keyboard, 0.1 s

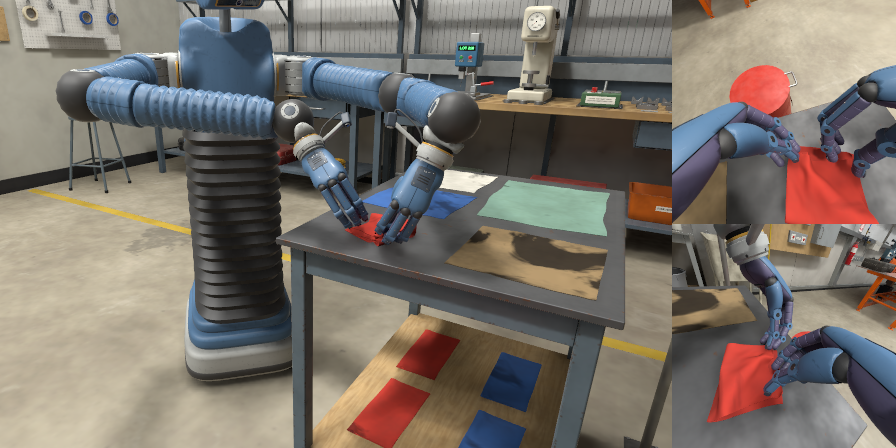R 50 300 900, 52 85 6, 13 -1 -99, 20, tips 15 24 144, 23 59 142, 6 59 142, -11 60 138. L 99 307 838, -28 84 46, 32 -37 87, 0, tips 14 -39 144, 23 -46 142, 6 -50 143, -11 -42 137. Camera 1141, 1 34 94, 100 -2 0

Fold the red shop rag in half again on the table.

R> f5 s1 k1 q1 x1
